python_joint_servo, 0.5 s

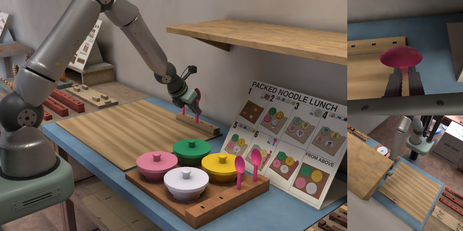R joints 2 35 4 109 36 -5 -37, 674 12 138, 64 0 -77, 0 -100 0, 9. Torso joints 499. Base. Camera -239 -1023 650, 57 74 -36, 79 -62 -2
arm.servo_j([0.038, 0.613, 0.078, 1.903, 0.629, -0.086, -0.641])
arm.gripper.move(0.009)
torso.move(0.499)
base.move(0.000, 0.000, 0.000)

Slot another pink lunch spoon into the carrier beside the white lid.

arm.servo_j([0.595, 0.545, 0.455, 2.097, 0.342, -0.143, -0.640])
arm.gripper.move(0.000)
